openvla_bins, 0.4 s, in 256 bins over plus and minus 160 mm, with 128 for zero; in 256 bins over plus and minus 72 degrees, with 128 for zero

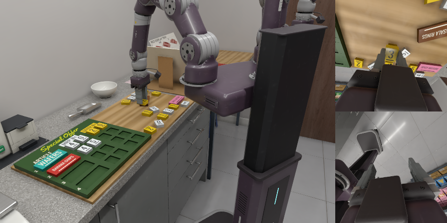R 612 -304 1205, 1 90 44, 85 -24 47, 94. L -123 -57 1230, 3 89 45, 45 -41 79, 33. Base. Camera 1493, -2 -90 -44

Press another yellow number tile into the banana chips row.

128 128 127 128 128 128 255 82 162 61 128 128 128 0 128 128 128
